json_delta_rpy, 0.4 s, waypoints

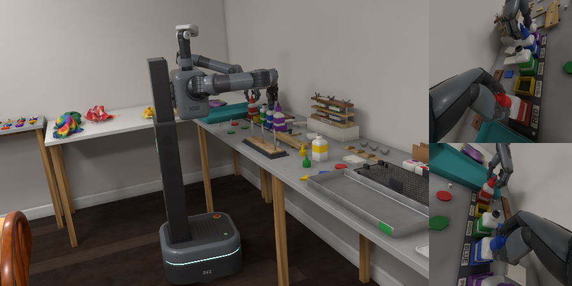R 528 54 132, 0 -1 -100, 37 93 -1, 28, tips 15 23 124, 25 68 125, 6 68 124, -13 40 63. L 492 316 131, 0 -1 -100, -80 60 -1, 30, tips 17 -21 124, 25 -67 126, 6 -68 125, -13 -40 67. Base. Camera -245 -2224 669, 17 94 -29, 97 -21 -10

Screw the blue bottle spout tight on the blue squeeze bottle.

{"right": {"position": {"x": -0.8, "y": 1.9, "z": 0.1}, "rotation": {"roll": 0.3, "pitch": 0.1, "yaw": -38.3}, "grip": 0.14, "thumb": {"thumb_x": 4.0, "thumb_y": 17.0, "thumb_z": -4.0}, "index": {"index_x": -1.0, "index_y": -10.8, "index_z": -2.9}, "middle": {"middle_x": 0.0, "middle_y": -6.7, "middle_z": -2.5}, "ring": {"ring_x": 0.0, "ring_y": 0.0, "ring_z": -4.2}}, "left": {"position": {"x": -0.9, "y": 2.2, "z": -2.0}, "rotation": {"roll": 0.3, "pitch": 0.3, "yaw": -27.7}, "grip": 0.14, "thumb": {"thumb_x": 1.2, "thumb_y": -17.1, "thumb_z": -4.1}, "index": {"index_x": -1.0, "index_y": 11.2, "index_z": -3.5}, "middle": {"middle_x": 0.0, "middle_y": 6.9, "middle_z": -3.3}, "ring": {"ring_x": 0.0, "ring_y": 0.0, "ring_z": -3.0}}}
